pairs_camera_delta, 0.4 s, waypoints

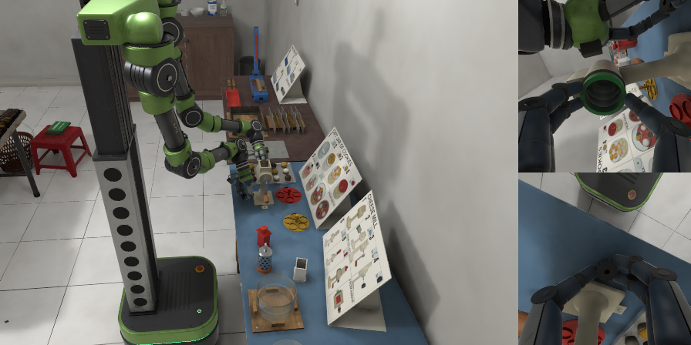R -66 106 1822, -3 80 59, -60 -49 63, 17, tips 0 -17 143, 12 18 146, -12 17 146. L 19 -30 1826, 12 57 -81, 29 76 58, 50, tips 0 33 145, 12 -34 146, -12 -33 146. Base. Camera 1961, 3 -81 -58

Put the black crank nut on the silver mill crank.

R: position x=+11 y=-10 z=-71 rotation rx=+16.5 ry=+0.2 rz=-2.8 grip=-15 thumb thumb_x=+0 thumb_y=+28 thumb_z=-15 index index_x=+0 index_y=-27 index_z=-13 middle middle_x=+0 middle_y=-24 middle_z=-11 | L: position x=+0 y=+1 z=-1 rotation rx=+0.0 ry=+0.2 rz=+0.3 grip=-14 thumb thumb_x=+0 thumb_y=-33 thumb_z=-11 index index_x=+0 index_y=+31 index_z=-10 middle middle_x=+0 middle_y=+28 middle_z=-8 | base forward=+0 left=+0 turn_left=+0.0
